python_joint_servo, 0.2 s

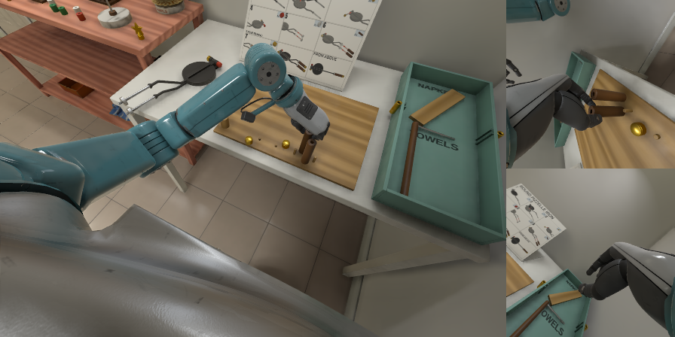R joints 51 24 -8 111 30 -80 8, 624 -240 290, 49 11 -87, 84 19 50, 12, tips 15 28 124, 15 67 126, 6 44 74. L joints 47 21 -36 102 59 -78 -59, 522 58 93, 42 -5 -91, 13 99 0, 7, tips 15 -30 124, 16 -61 125, 6 -44 72. Torso joints 276. Base. Head 26 59. Camera 141 30 514, 46 23 -86, 45 -90 0
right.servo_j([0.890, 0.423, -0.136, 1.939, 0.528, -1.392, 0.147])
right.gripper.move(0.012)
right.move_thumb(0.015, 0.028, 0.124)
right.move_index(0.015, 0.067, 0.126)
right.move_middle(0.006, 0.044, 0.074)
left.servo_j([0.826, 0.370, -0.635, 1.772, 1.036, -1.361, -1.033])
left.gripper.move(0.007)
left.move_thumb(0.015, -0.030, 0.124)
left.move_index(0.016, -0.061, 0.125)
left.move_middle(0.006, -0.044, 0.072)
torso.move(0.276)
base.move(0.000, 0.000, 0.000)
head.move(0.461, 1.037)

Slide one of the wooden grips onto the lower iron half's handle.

right.move_thumb(0.015, 0.028, 0.125)
right.move_index(0.016, 0.067, 0.126)
left.gripper.move(0.000)
left.move_thumb(0.019, -0.061, 0.111)
left.move_index(0.021, -0.033, 0.112)
left.move_middle(0.006, -0.044, 0.070)
